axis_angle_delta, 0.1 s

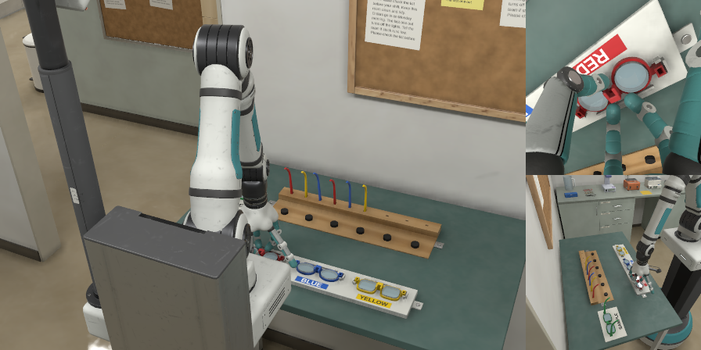R 395 92 36, 0 -3 -100, 100 1 0, 27, tips 0 -21 147, 112 -37 130, 13 17 146, -13 18 147, -111 -36 130. Base. Camera -775 -559 1146, 74 40 -55, 44 -89 -5

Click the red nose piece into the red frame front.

position: -0.1 0.0 0.7; gripper: 2.7; thumb: 0.0 0.0 0.0; index: 0.0 0.0 0.0; middle: -0.1 0.0 0.0; ring: 0.0 0.0 0.0; little: -0.1 -0.1 -0.1
